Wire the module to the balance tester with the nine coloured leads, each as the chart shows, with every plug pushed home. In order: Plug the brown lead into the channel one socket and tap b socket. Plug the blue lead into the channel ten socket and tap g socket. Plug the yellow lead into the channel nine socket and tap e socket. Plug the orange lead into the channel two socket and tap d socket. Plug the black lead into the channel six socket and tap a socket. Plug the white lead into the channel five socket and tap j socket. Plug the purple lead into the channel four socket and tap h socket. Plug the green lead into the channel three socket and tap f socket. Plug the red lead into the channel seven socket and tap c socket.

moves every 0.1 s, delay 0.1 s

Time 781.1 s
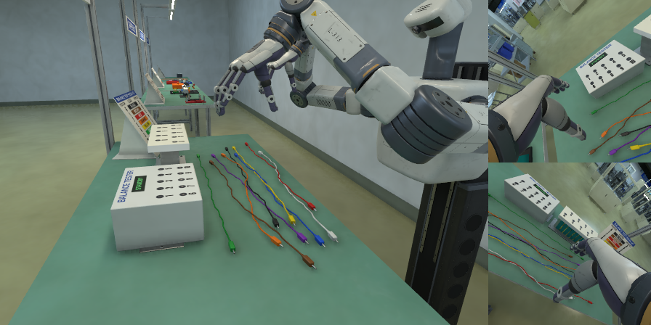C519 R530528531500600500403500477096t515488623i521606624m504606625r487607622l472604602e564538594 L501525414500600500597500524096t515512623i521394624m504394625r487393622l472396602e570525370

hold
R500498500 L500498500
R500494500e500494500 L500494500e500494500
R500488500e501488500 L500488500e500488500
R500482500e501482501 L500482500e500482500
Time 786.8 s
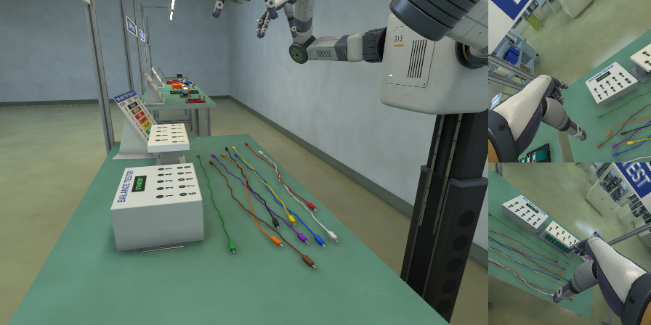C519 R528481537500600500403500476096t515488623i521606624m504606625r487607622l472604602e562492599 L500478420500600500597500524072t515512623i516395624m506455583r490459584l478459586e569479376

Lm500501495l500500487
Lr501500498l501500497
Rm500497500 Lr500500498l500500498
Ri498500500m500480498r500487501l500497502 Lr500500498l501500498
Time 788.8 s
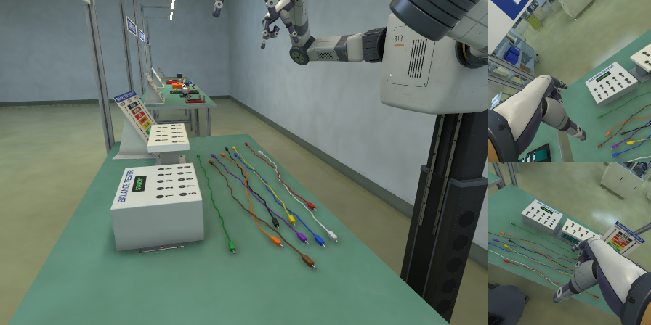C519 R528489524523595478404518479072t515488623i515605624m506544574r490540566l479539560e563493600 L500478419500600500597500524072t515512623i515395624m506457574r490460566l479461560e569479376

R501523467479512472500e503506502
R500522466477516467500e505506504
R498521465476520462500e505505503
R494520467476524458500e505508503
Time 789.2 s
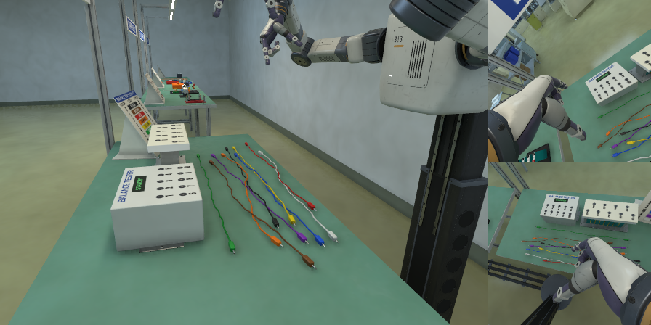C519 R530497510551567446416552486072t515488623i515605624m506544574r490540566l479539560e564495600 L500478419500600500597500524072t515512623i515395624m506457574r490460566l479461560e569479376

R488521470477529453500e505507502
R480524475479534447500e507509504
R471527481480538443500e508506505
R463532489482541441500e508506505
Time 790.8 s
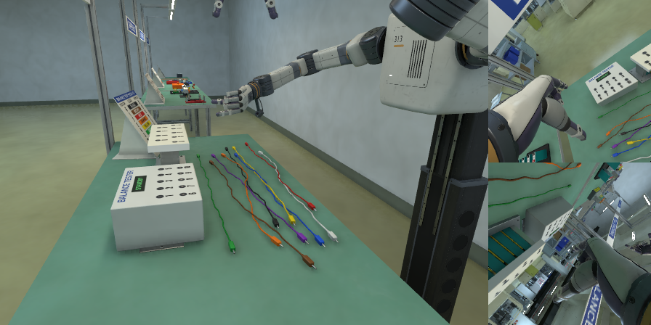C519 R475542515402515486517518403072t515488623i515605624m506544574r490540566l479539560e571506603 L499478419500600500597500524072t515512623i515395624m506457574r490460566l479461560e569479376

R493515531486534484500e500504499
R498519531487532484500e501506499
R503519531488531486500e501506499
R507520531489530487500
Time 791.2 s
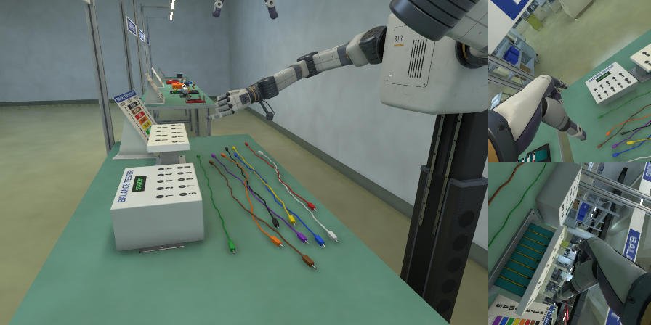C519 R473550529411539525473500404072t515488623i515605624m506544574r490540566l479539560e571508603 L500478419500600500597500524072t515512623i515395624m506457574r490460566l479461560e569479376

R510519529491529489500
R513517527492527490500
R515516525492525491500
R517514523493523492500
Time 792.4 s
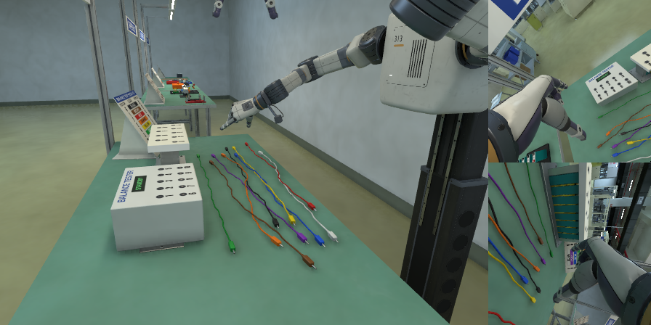C519 R491566555468569565410499457072t515488623i515605624m506544574r490540566l479539560e572513602 L500478419500600500597500524072t515512623i515395624m506457574r490460566l479461560e569479376

R502501501500502499500
hold
hold
hold
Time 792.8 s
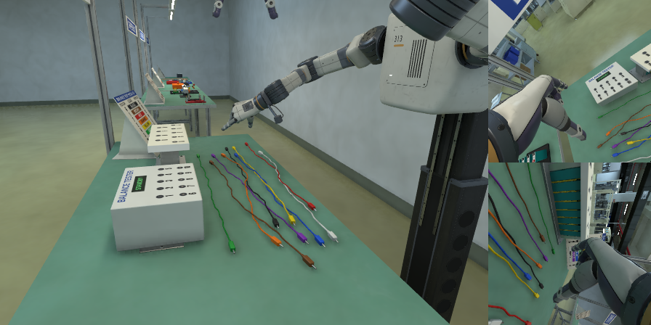C519 R492567556471569566408500460072t515488623i515605624m506544574r490540566l479539560e572513602 L499478420500600500597500524072t515512623i515395624m506457574r490460566l479461560e569479376

R496501499t500505501i500495501 L503513497498499499500t500495501i500505501e506500491
R492504499t500510502i500490502 L507527493495499498500t500489502i500510502e512500483
R488506497t500508501 L512543488492498497500t500492501e513509480
R487508496t500511500i500493500 L515553485490498497500t500489500i500507500e513515480
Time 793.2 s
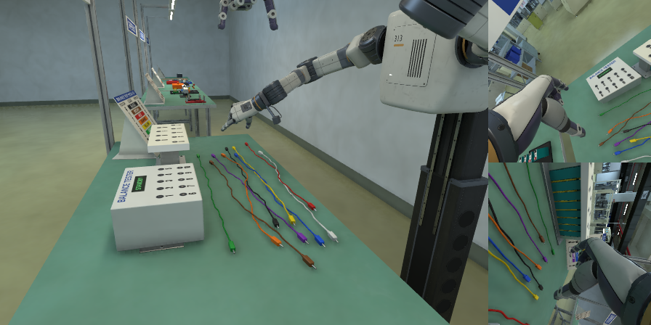C519 R489568556471569566409500460061t515494624i515598625m506544574r490540566l479539560e571514601 L502485418502600495597500525061t515505625i515402625m506457574r490460566l479461560e571479373

R484509496t500509500i500495500 L516560485488498496500t500497500i500505500e513518481
R482511496t500508500i500491500 L517562485487498495500t500491500i500509500
R479512495i500495500 L518562485487497495500t500495500i500505500
R478514495t500516500i500483500m500500498r500500497l500500498 L518561485488497496500t500483500i500516500m500500497r500500498l500500498
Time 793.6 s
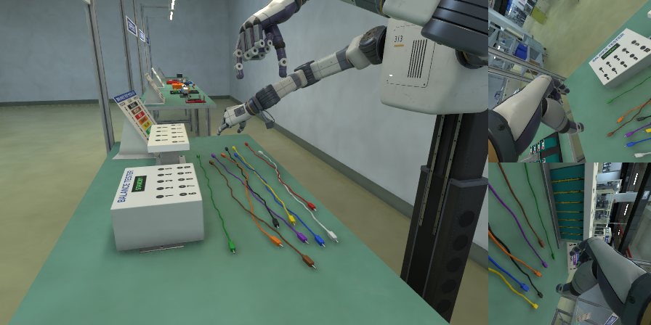C519 R483572554471569566408501460047t515505625i515589626m506544574r490540566l479539560e568518598 L509510411508597479596499528048t515497625i516411626m506457574r490460566l479461560e576486365

R478516494t500509500i500492500m501500500r500500499l500500499 L519562484488497496500t500493500i500508500m501500500r500499500l501500500
R480516495500499501500t500505500i500494500 L519561484487497495500t500496500i500505500e506521495
R482516495t501519497i501481497m500500498r500501499l500500499 L519561485487497495500t501482497i501518497m500500499r500499499l500500499e505520497
R484516497t500507500i500489500m499500501r500500501l500500501 L520561486487498496500t500492500i500511500m500500501r500500501l500501500e505522498
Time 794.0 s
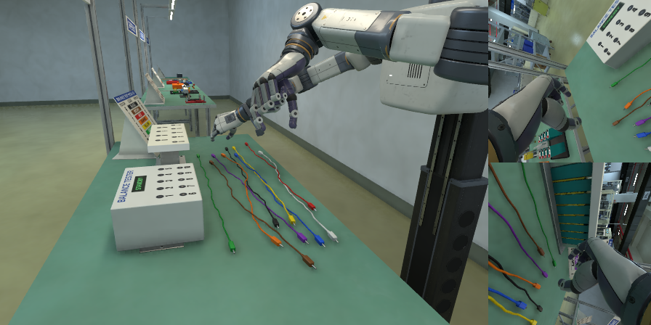C519 R474578552471569566409500459032t515514625i515579626m507544574r490540565l479539559e563523592 L516535403515591462594498533034t515487625i515420626m507457574r490459566l479461560e580496362

R486516497t500509500i500490500r500500501 L520562486488498496500t499491500i499511500e504525501
R488516497t499500501i499499501m500500502 L520563485488497495500t499494501i499501501r500501501l500500501e503527503
R491515497t499502500i499497500 L519562485488497495500t500498500i500503500e502527505
R492515498t500504500 L519562486487498496500t500496500e501528508
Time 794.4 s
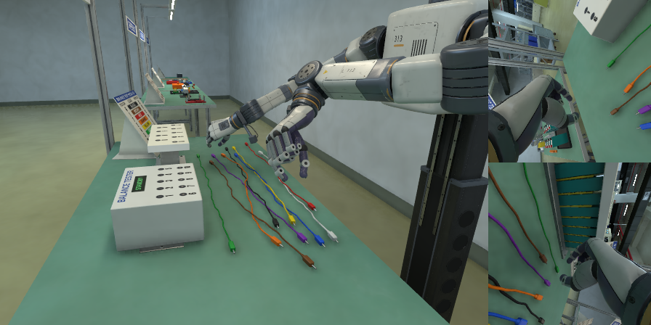C519 R468584551470569566409500459015t515525625i515567625m506543574r490540566l478539559e560527587 L525560397522582448593498537015t515475625i515433625m507457574r490460566l479461560e581506361

R494513499t501508498i501492498m500500499r500500499l501500499 L516558488488498497500t501493498i501509498m500500499r500500499l500500499e500527510
R495512499t502518495i503483495m500500497r500500497l501500497 L514553490490498497500t501483495i502517495m500500497r500500497l501500497e499526512
R497511499t500504499i500496499m499500500r500501500l501500500 L509545492492498497500t500496499i500504499m499500500r500499500l501500500e499522511
R497509499t500508498i501493498m500500498r500501499l500500499 L506537494495499498500t500490498i501508498m500500498r500499498l500500499e499518510
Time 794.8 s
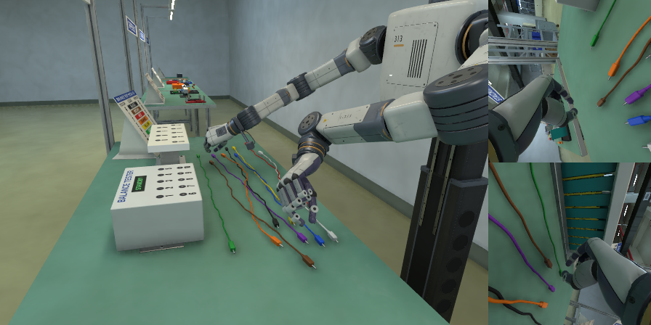C519 R466589550470569566409500459003t516533623i516559624m506543573r490540565l479539558e559530584 L531580392527573437592500539003t516467623i516441624m507457573r490460565l479461559e582517365

R498506500t499491503i498511503m500500502r500500502l500500502 L502525496t499509503i498489503m500500502r500500502l500500502
R498504500 L500517498499500500500
R499502500 L499509499
R500502500 L500505500
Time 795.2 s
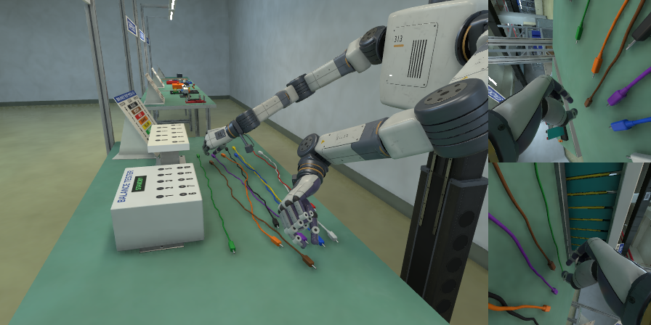C519 R465592550470569566409500459005t515532624i516561625m506543574r490540566l479539559e559531583 L532591390529569434591500540004t515467624i516439624m507457574r490460566l479461559e581522368

hold
hold
L500500500
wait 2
R500508500499499499500 L500508500501501501500
R500516501498499499500 L500516500502501501500
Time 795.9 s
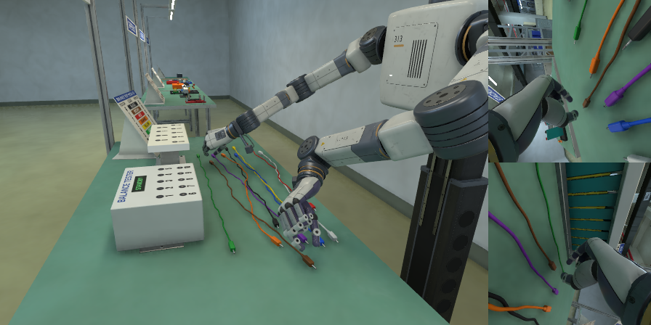C519 R465593550470569566409500459010t515529624i515564625m506544574r490540566l479539559e559532583 L532593390529569434592500540010t515471624i515436625m507457575r490460566l479461560e582523369

R500519501498499499500 L500519499502501501500
R500516500 L499515500
R500512500 L500511500
R500508500t500505500i500496500 L500508500t500494500i500504500
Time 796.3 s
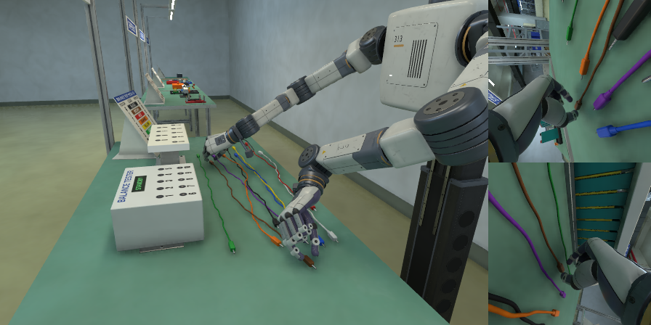C519 R465599550470571564409500458010t515529624i515564625m506544574r490540566l479539559e559534581 L532599390527571435592500539010t515471624i515436625m507457575r490460566l479461560e583526369

R500504500501500501500 L500505500499500499500
R500502499502500501500t500505500 L500502501498500499500
R500501500t500505500i501496500 L500501501t500495500i500504500
Rt500505500i501496500 Lt500496500i500504500
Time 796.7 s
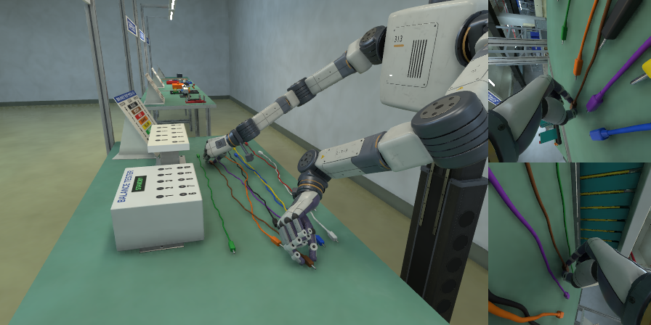C519 R465601550470570565409500458004t515533624i516561625m506543574r490540566l479539559e559535580 L532601390528570434592500539003t515466624i515439625m507457574r490460566l479461560e582528371

Rt500505500i501496500 Lt500498500
R500500500t500504499i500496499 L500499499t501496499i501503499
R500497500t501509496i501491496m500500497r500500498l500500498 L500497499t501491497i501508497m500500497r500500498l500500498
R500493500t501510496i501489496r500500497l501500497 L500492500r500500497l501500497
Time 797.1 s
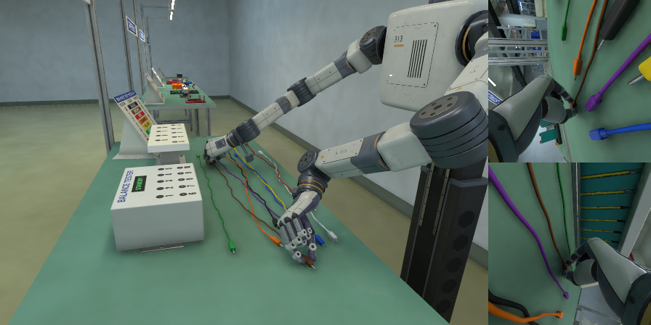C519 R465601550470570565409500458001t515535625i516559626m506543574r490540566l479539559e559535580 L532601390528570434592500539001t515465625i516441626m507457574r490460566l479461560e582528371

R500483500t501506498i501494498m500500497 L500484500t501493498i501506498m500500497e498489495
R500478500m500500497r500500497l501501497 L500478500m500500497r500500497l501499497
R500482500m500500497r500500497 L500483500t500494498m500500497r500500497
Rm500500497l500500498 Lm500500497l500500498
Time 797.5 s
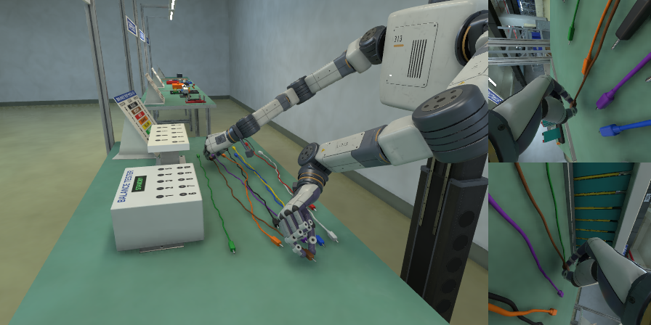C519 R465597550470570565409500458000t515536624i516558625m506544571r490540563l479539557e559533582 L532597390528570434592500539000t515464624i516441625m507457572r490460564l479461557e582524369

Rm500500497r500500497l500500498 Lm500500497r500500497l500500498
hold
Rm500500497r500501498l500501498 L500500500t501494498m500500497r500499498l500499498
hold
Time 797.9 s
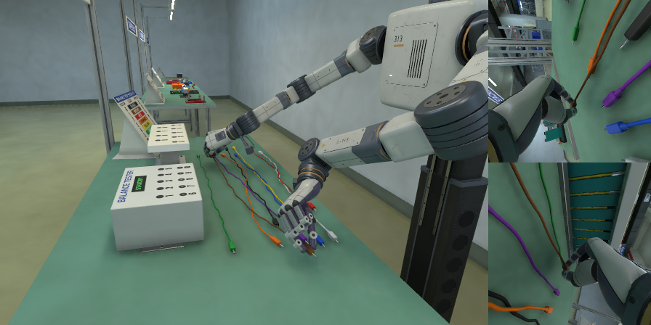C519 R465594550470570565409500458001t515535624i516558625m506544567r490540559l479540554e559532583 L532594390528570434592500539000t515464624i516441625m507456567r491460560l479460554e582523369

R500498500499500500500 L500498500501500500500
R500488500495502500500m500501499r500501499l500501499e499491506 L499488500504499502500m500499499r499499499l500499499
R499475499489504499500 L497476500509498505500
R499461497482506498500 L491463502515497509500
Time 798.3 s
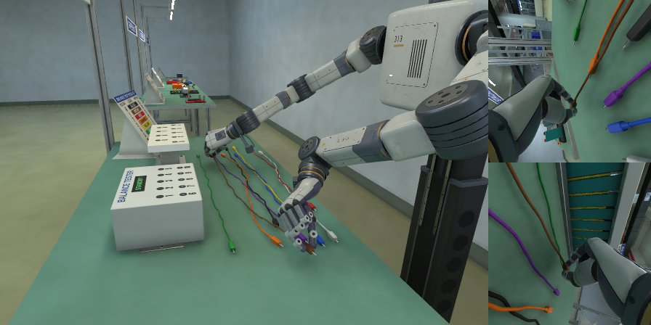C519 R465593550470571563409499459001t515535624i516558625m507544565r490541558l479541552e559531583 L532592390528571435592500540000t515464624i516441625m507456565r490459559l479459553e582523367

R500454494477508498500 L485456504519495512500e513479478
R499451491474509498500t500507498i501494498r499501499 L477454506522494514500e511479481
R498452488473510497500t500506498 L470457508523495514500
R496454484473510497500m500500499 L465462510523495514500
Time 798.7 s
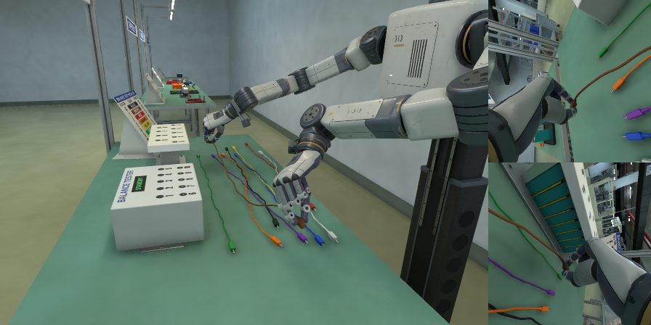C519 R465576547478588542405490470001t515536624i516558625m507545565r490542558l478541552e560524589 L526577393518588457589504546001t515464624i516441625m507455565r490459558l478459552e587515359

R494454480473509497500 L461466511524495515500
R493458479474509498500 L459470511524494515500
R491459477473510498500e492493495 L458473511524494515500t501492498i501508498m500500499r500499499e499497500
R487463474473510497500 L457476512523495514500t501491497i501509497l500500499
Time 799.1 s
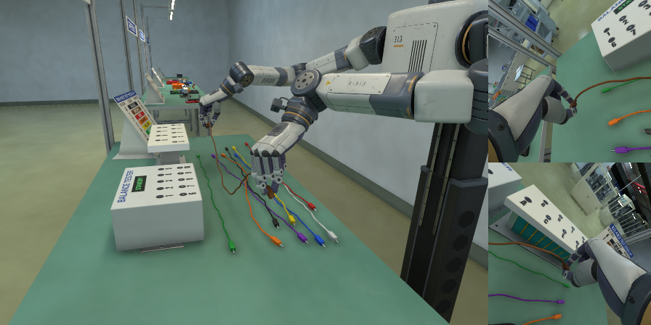C519 R464560539484598513402486485001t515535624i516558625m507545564r490542557l478541552e559520590 L512564397503599485585505552001t515464624i516441625m507455565r490459558l478459552e589512357

R482466472473509497500t501507498 L455479512523495515500t501489496i501511496m500500498r500499498
R478473470474509498500 L454484512523495515500t502488496i502512496
R474477470473509498500 L452487512524495515500t502486495i502513495r500499499
R471483470473509498500 L452490512524495515500t502485495i503514495
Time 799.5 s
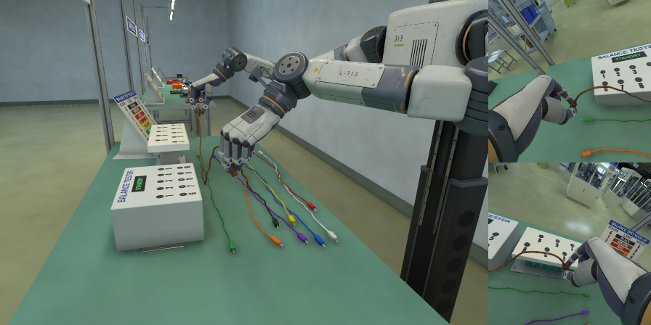C519 R457543525487596473401488506001t515535624i516558625m507545564r490542557l478541552e553520585 L491553404480596521579503561000t515464624i516442625m507455563r490458556l478459551e587513359

R467487470473510498500 L451493512524494515500e488514517
R464494470474510498500t502509497i501492497 L451498512522494514500i502514495e486515521
R463500471475509498500t502510497i501491497m500500499r500501499 L450503511520495513500e483516526
R463509472482507499500t502512496i502489496l500500499 L453512510514497509500e479513531
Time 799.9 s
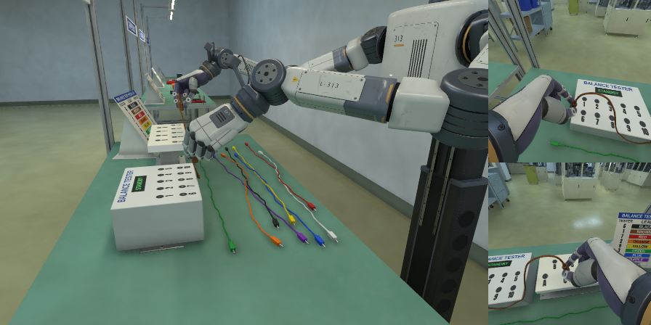C519 R444537512485580442402497522001t515536624i516558625m507545564r490542557l478541552e546523573 L470549410460578548574497567000t515463624i517442625m507455563r490457556l478459551e582519366

R465516476490504500500t502513496i502488496 L458518509507498505500e477506534
R473523482496502500500t502515495i502486495 L470525506
R483529489 L482530503
R491529496t502514495 L492530501
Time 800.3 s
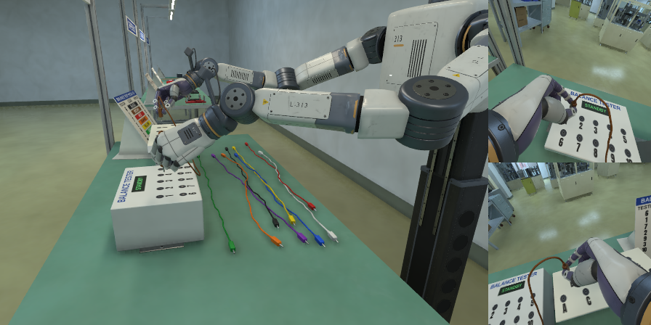C519 R430542501483568429404504528000t515536624i516558625m507545563r490543556l478542551e539525557 L453554413452567557573494568000t515463624i516442625m507455563r490457556l478459551e574522378

R496525499 L496525501
R499518500t501509497i501491497 L499518500t502488496i502512495
R500512500t501505498i501495498 L500512501t501493498i501507497
R500506500 L500507500t501495499i501506498
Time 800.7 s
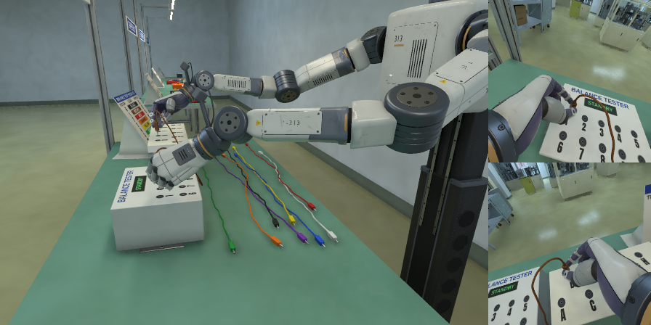C519 R428553500482568429404504528000t515536624i516558625m507545563r490543556l478542551e539527553 L450565414452568556573494569000t515463624i516442625m507455563r490457556l478459551e572525384

R500503500m500500501l501500501 Lm500500501
Rr500500501 Lr500500501
Ll501500501
hold
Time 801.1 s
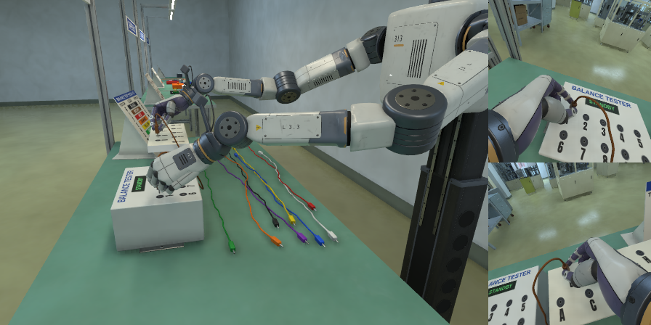C519 R428554500482568429404504528001t515536624i516558625m507545564r490543556l478541551e539528552 L450566414452568556572494569001t515464624i516441625m507456563r490457556l478459551e572526384

hold
hold
R500503500499500501500 L501502499
R500505501 L501504499
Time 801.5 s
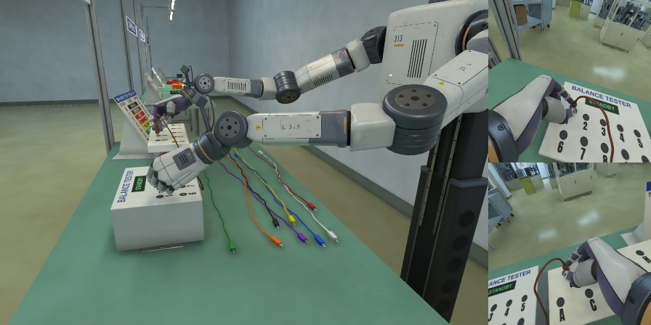C519 R428554500482568429404503528001t515536624i516559625m507545564r490543557l479542552e539528552 L450566414452568556572494569001t515464624i516441625m507456564r490457557l479459552e572526384

R500506501499500501500 L500505499500500501500
R500504500 L500504500
R500505500 L500504500
R500505500 L500504500
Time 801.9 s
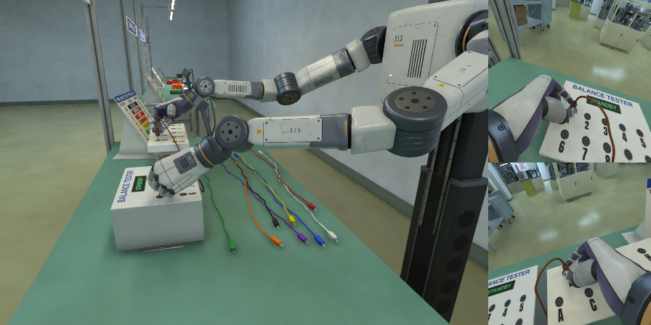C519 R428556500481567428404503528001t515536624i516559625m507545564r490543557l479542552e540529552 L451568413452567556572495569001t515464624i516441625m507456564r490457557l479459552e572527384

R500506500 L500506500
R500506500 L500507500
R500506500 Lt502492497
Rt501507498i501493498 Lt501491497i501508498r500500499
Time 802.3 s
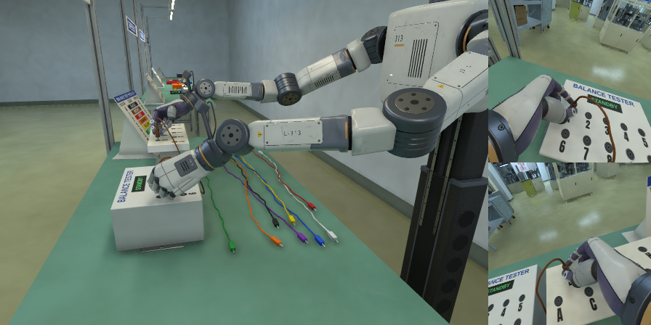C519 R428558500481567428404502528001t516536624i516558625m507545564r490543557l479542552e540530552 L451570413451567556573495569001t515464624i516442625m507456564r490457557l479459552e572528385

Rt501509498i501491498m500500499r500500499 Lt501489496i501509497l500500499
R499503500t501511497i501490497l500500499 Lt501489496i502511496m500500499
Rt501512496i501488496 Lt501487496i502513496
Rt501514496i502487495r500500499 Lt501486495i502514495r500500499
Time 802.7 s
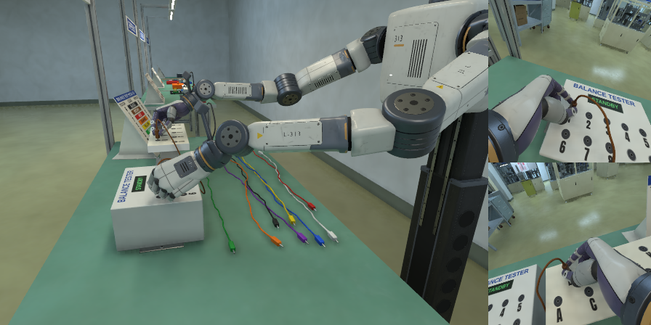C519 R428558500481567428404502528001t516536624i516558625m507545563r490543557l478542551e540530551 L450570413451567556572495569000t516464624i516442625m507455563r490457557l478459551e572528385

Rt501514495i502486495
Lt502486495
hold
R500503500t502519493i503481492 L500504501t503480492i504519492
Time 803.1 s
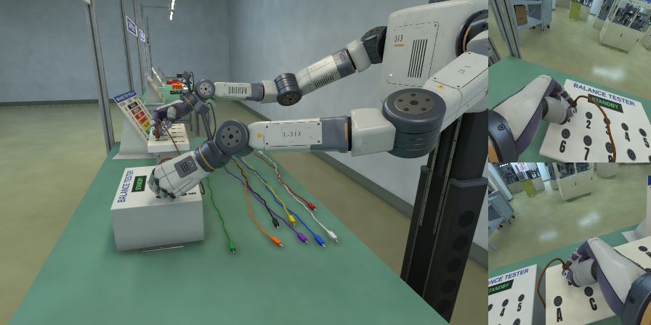C519 R428558500481567428404502528000t516536624i516558625m507545563r490543556l478541551e540530551 L451570413451567556572495569000t515463624i516442625m507456563r490457556l478459551e572528385

R500508500t503525489i505475488 L500508501t504474489i505525488
R499511500 L500511500
R499514500t503526489i505475488 L499513500t503474489i502526488
R499516499 L499515500i504525488
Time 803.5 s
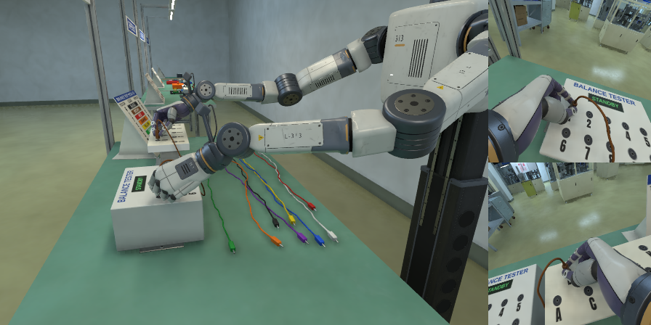C519 R428559500480567428404502528000t516537624i516558625m507545563r490543556l478541551e540530551 L451571413451567556573496569000t516463624i517442625m507456563r490457556l478459551e572528386

R499518499 L499517500
R499517499 L498516501
R499516499 L499516501
R499517499 L499516501
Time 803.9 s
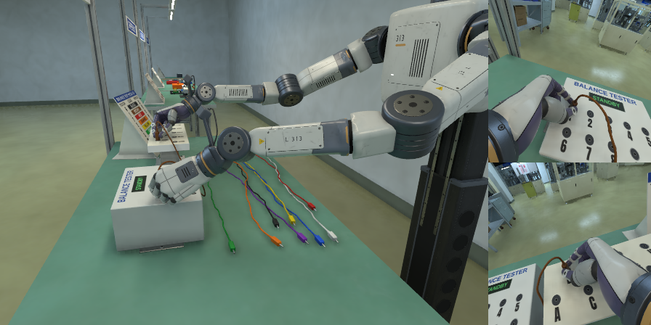C519 R428561500479566428404501528000t517537624i516558625m507545563r490543556l478541551e540531550 L451572413450566556573496569000t517463624i516442625m507456563r490457556l478459551e572529387

hold
hold
R499510499 L499510500
R499504499t500520492i503480492 L499504501t501480492i503520492e499496496
R498502499t500507498i501493498 L498502501t500493498i501507498e499495496
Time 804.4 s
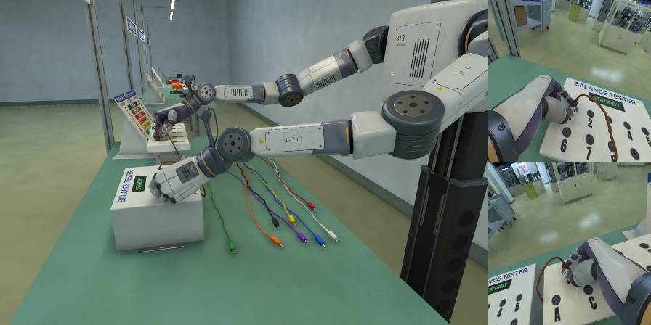C519 R428561500479566428404501528000t518537624i516558625m507545563r490543556l478541551e540531550 L451573413450566556573497569000t517463624i516442625m507456563r490457556l478459551e572529387

R500499501t500499500i500501500 L500499500t501501500i501499500e500497496
R503490508t501497500i500503500e502496514 L506490495t501503500i500497500
R507480517502499500500t501495500i500504500 L514480491498501498500t501505500i500496500
R517471531509497501500 L528471488491503495500t499507500i499495500m500499504r500500503l500500503
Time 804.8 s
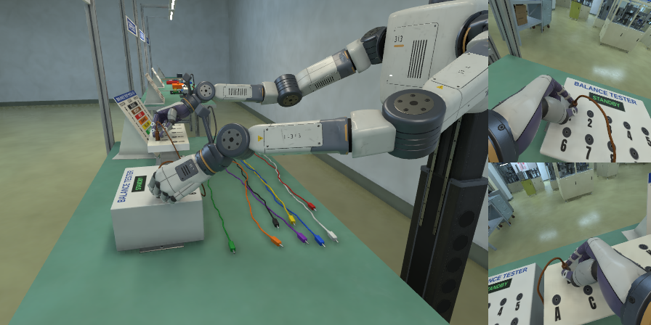C519 R428560501481567428404503528002t517535624i516560625m507545563r490543556l478541551e541530553 L451571413452567556572495569002t517464624i516439625m507456563r490457556l478459551e573528384

R528472540518494501500t500496500m500500502r500499502l500499501 L542470490484505492500i499497500m500501504r500501504l500501503
R535481546525492501500t498497500i499502500m500500504r500498504l501497503 L551480494478506489500m499501508r500502507l501502506
R538493545528491501500m500499504r500499503l501498505 L554492499476507487500t499501500m499500505r500501504l500501504e515480471
R539505544529491500500m500499507r500499506 L554502502474508486500m499500504r500499503l500500503
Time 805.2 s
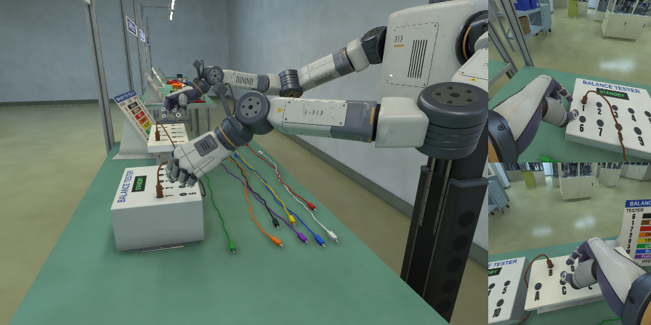C519 R438550516484581443402496522008t517530624i516563625m507545565r490542558l478540552e545526569 L467561408461581544576501566010t516471624i515435625m507456567r490458560l478460554e580523370

R540511543530491500500m500500505 L554507503474508486500m500500502r500500502l500500502
R541515542530491501500t499499500r500499505l500501503 L555511506474508485500m500500502
R542518541530490501500m499500502r500499503l500500504 L555512506474508485500m500500502
R541522539529490500500m499500502r500500502l500500502 L554514507474508485500m500500502r500501502l500500501e498492498
